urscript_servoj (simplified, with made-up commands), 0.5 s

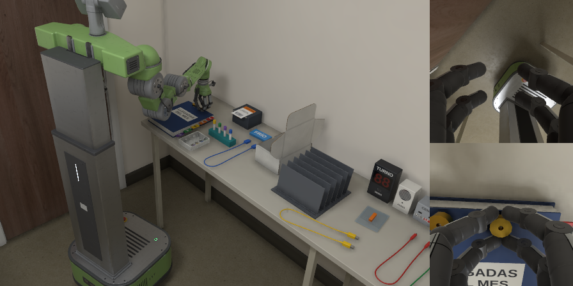R joints -12 27 62 4 37 -114 148, 622 -79 50, 0 -1 -100, -13 -99 1, 2, tips 19 -10 146, 18 8 145, -18 7 145, -18 -7 145. L joints 45 -39 95 56 59 -146 135, 328 446 68, 0 0 -100, 53 -85 0, 33, tips 18 25 147, 18 -25 147, -18 -25 147, -18 25 147. Torso joints 649. Base. Camera -1047 -1337 1198, 68 48 -55, 59 -81 2
right: servoj([-0.2165, 0.4795, 1.0832, 0.0647, 0.6531, -1.9916, 2.5770])
right: rq_move(250)
right: set_thumb([0.019, -0.010, 0.146])
right: set_index([0.018, 0.008, 0.145])
right: set_middle([-0.018, 0.007, 0.145])
right: set_ring([-0.018, -0.007, 0.145])
left: servoj([0.7875, -0.6852, 1.6576, 0.9813, 1.0259, -2.5560, 2.3647])
left: rq_move(187)
left: set_thumb([0.018, 0.025, 0.147])
left: set_index([0.018, -0.025, 0.147])
left: set_middle([-0.018, -0.025, 0.147])
left: set_ring([-0.018, 0.025, 0.147])
set_torso([0.649])
set_base([0.000, 0.000, 0.0000])

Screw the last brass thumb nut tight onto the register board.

right: servoj([-0.2158, 0.4582, 1.0053, 0.2235, 0.7065, -2.0822, 1.5311])
right: rq_move(225)
right: set_thumb([0.018, -0.015, 0.147])
right: set_index([0.018, 0.015, 0.147])
right: set_middle([-0.018, 0.016, 0.147])
right: set_ring([-0.018, -0.016, 0.147])
